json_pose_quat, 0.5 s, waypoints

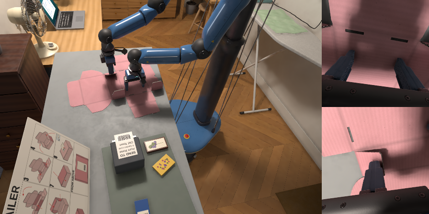R 594 -48 47, 0 0 -100, -7 100 -1, 0. L 482 73 16, 1 -13 -99, 100 6 0, 85. Base. Camera 649 909 833, -25 -60 -76, -95 30 7
{"right": {"position": [0.594, -0.048, 0.047], "rotation": [0.002, -0.033, 0.999, -0.003], "gripper": 0.000}, "left": {"position": [0.482, 0.073, 0.016], "rotation": [0.049, 0.683, 0.728, -0.045], "gripper": 0.085}, "base": [0.000, 0.000, 0.000]}

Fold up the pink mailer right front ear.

{"right": {"position": [0.599, -0.123, 0.068], "rotation": [-0.001, -0.033, 0.999, -0.003]}, "left": {"position": [0.480, 0.073, 0.002], "rotation": [0.051, 0.683, 0.727, -0.047], "gripper": 0.086}}
